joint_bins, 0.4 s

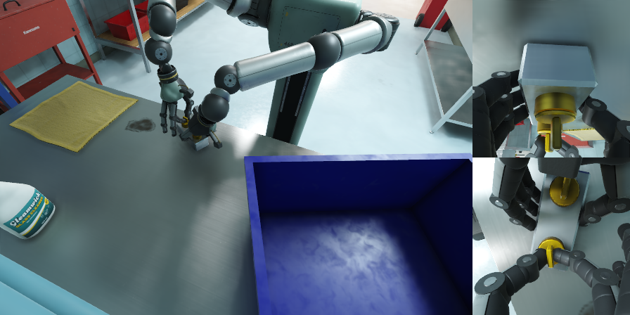R joints -50 130 46 99 -62 30 151, 548 -302 72, 3 25 -97, 97 -22 -2, 1, tips 0 -11 143, 23 78 145, 0 8 145, -23 78 145. L joints 98 -23 -119 34 -47 55 -39, 570 -257 31, -23 -48 -84, 88 -48 4, 48, tips 0 35 144, 23 -32 146, 0 -31 146, -23 -31 146. Torso joints 676. Camera 1079 83 634, -60 -21 -77, -37 93 4

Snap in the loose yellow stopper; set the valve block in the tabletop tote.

135 128 128 129 123 132 128 0 128 128 128 128 128 128 128 128 128 128 128 128 129 129 130 131 127 126 128 68 128 128 128 128 128 128 128 128 128 128 128 128 128
